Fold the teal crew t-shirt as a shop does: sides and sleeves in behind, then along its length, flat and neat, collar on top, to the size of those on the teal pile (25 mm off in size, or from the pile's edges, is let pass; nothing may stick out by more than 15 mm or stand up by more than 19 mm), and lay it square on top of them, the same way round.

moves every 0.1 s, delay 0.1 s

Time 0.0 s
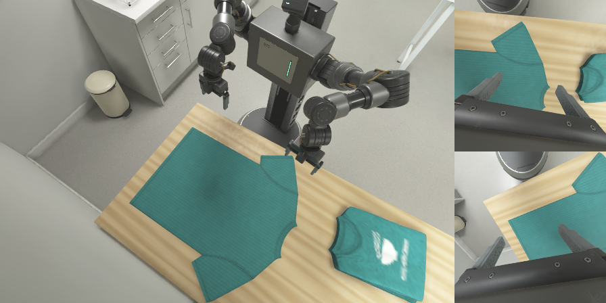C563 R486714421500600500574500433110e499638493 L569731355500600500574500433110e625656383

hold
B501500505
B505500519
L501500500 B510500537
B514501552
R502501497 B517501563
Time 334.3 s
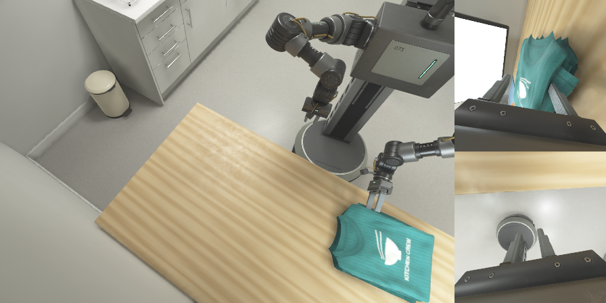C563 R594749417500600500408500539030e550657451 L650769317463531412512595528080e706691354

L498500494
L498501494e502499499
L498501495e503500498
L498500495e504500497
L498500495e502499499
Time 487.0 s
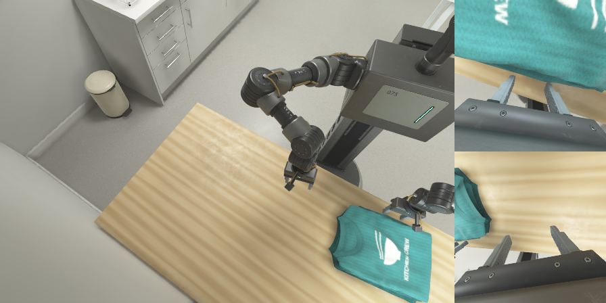C563 R570747339516598493409517538080e525663393 L678782316500600500408500539061e721681288

hold
L500500500500500500495
hold
L500500501500500500495
L500500500
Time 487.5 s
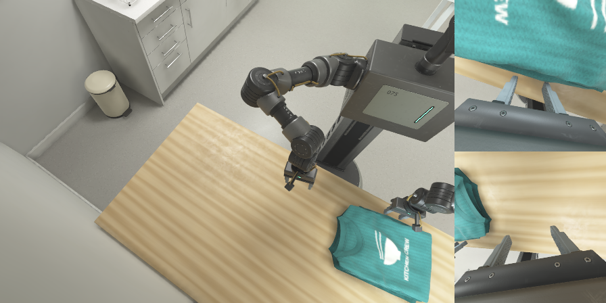C563 R570747339516598493409517538080e525663393 L678782316500600500408500539046e721681288

L499500498500500500495
L499500496
L498499495
L498498495
L497498494
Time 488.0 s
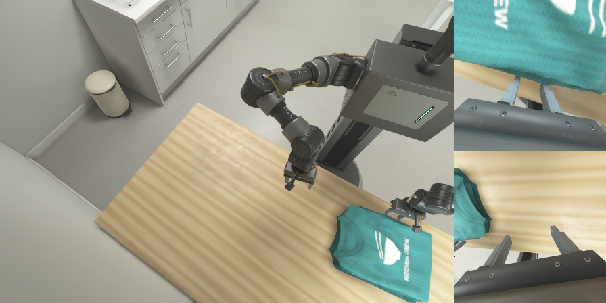C563 R570747339516598493409517538080e525663393 L677782314500600500408500539041e721680288

L498498494
L498498494
L498498494500500500497
L498499494
L497500494
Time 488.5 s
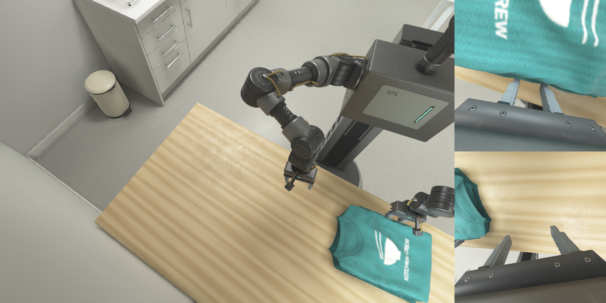C563 R570747340516598493409517538080e525663393 L676781311500600500408500539040e722680288

L497500494500500500490
L498500495
L498500496499500500510
L499500497
hold
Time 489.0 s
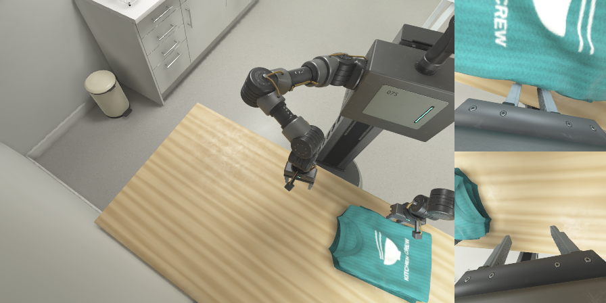C563 R570747340516598493409517538080e525663393 L675781309500600500408500539040e721680288

hold
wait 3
L501500502
L502500504
L503500507
L503500509
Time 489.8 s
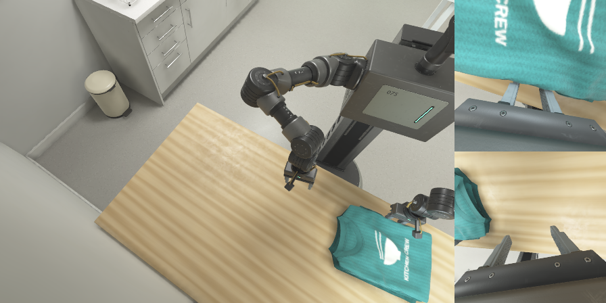C563 R570747340516598493409517538080e525663393 L675781310500600500408500539040e722680288

L504499510
L504498510
L504496508
L504493507
L504489504e504488500
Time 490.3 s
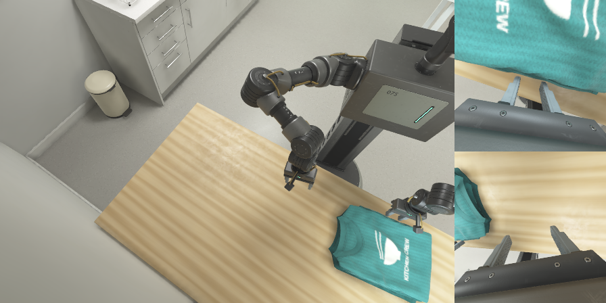C563 R570747340516598493409517538080e525663393 L677780314500600500408500539040e722679288

L503485501e506484500
L501482496e506483501
L500482492e508484501
L499486488e508487501
L497490486e505491501
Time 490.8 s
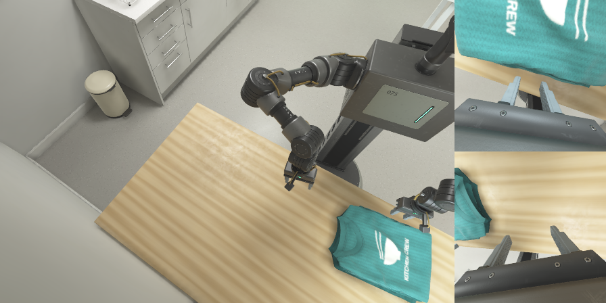C563 R570747340516598493409517538080e525663393 L678772312500600500408500539040e724672289

L497495486e505495500
L497498489e502498500
Le501499500
L499500498
hold
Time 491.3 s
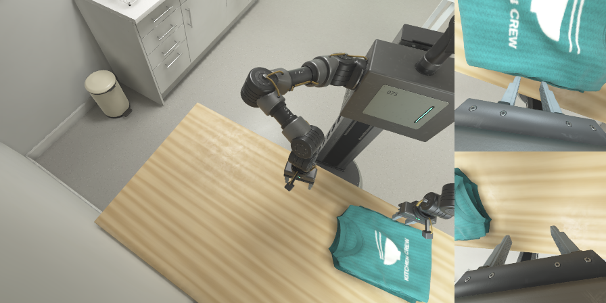C563 R570747340516598493409517538080e525663393 L676771308500600500408500539040e725671289

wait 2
L499503496500500500503
L498507492
L498511493
L499512497
L500512500
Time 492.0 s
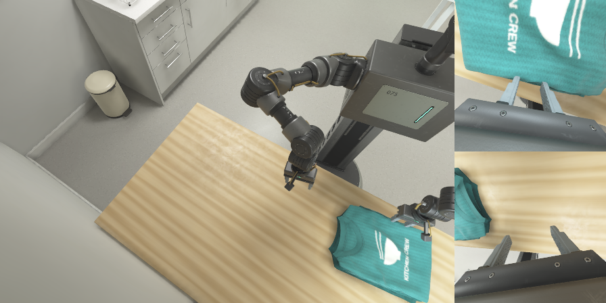C563 R570747339516598493409517538080e525663393 L676774306500600500408500539043e725674289

L500511499
L500510499
L500510500
L500509500
L500507500
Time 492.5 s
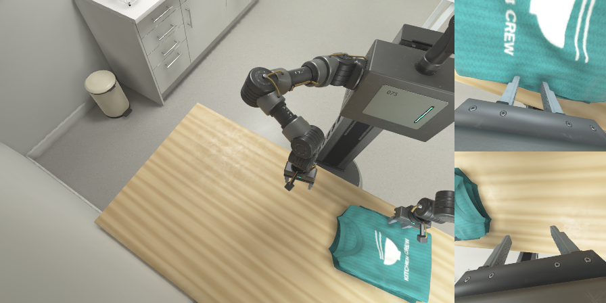C563 R570747340516598493409517538080e525663393 L676779305500600500408501539043e724677288

hold
hold
L500499500
L500496499
R500500500 L500491499
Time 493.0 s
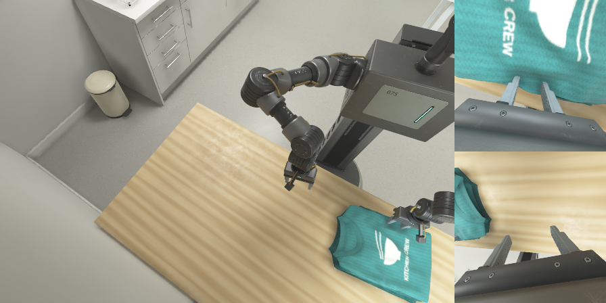C563 R570747340516598493409518538080e525663393 L676779305500600500408500539043e724677288

L500487500
L499484499
L498484496
L495490491
L493496488
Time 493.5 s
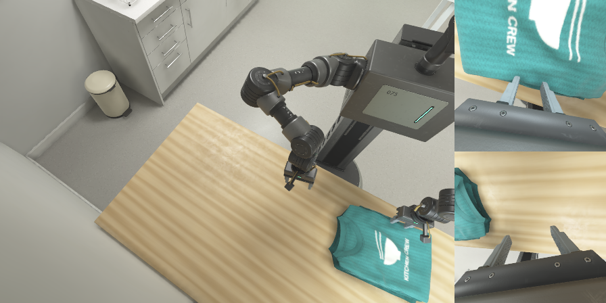C563 R570747340516598493409518538080e525663393 L675773304500600500408500539043e725673289

L494504491e495500500
L497509496e497504499
L499512499e496507499
L500512500
L500511499
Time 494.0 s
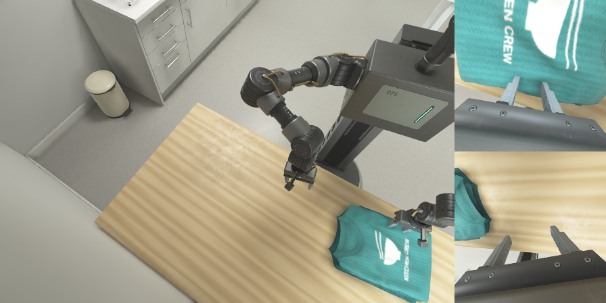C563 R570747340516598493409518538080e525663393 L673776301500600500408500539043e723674289

L500510499
L499508499
L500506500
L500504500
hold
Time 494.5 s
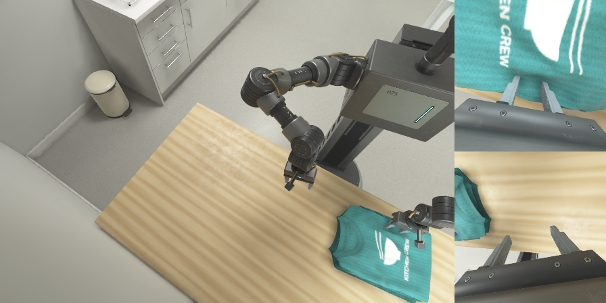C563 R570747340516598493409518538080e525663393 L673780301500600500408500539043e723677288

L500500500
L500496500
L500491500
L500486500
L501482501
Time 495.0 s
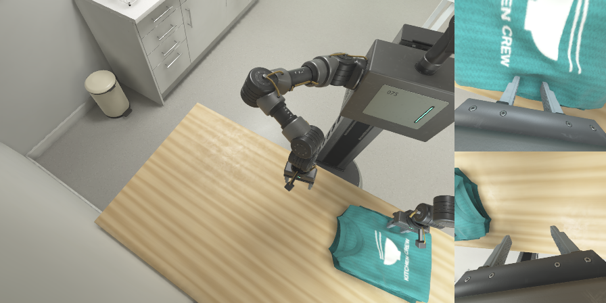C563 R570747340516598493409517538080e525663393 L673777301500600500408500539043e723676288

L501480503500500501527
L499478507
L497476511500500500540
L495475515501500499536
L493475517500500500537e491478505
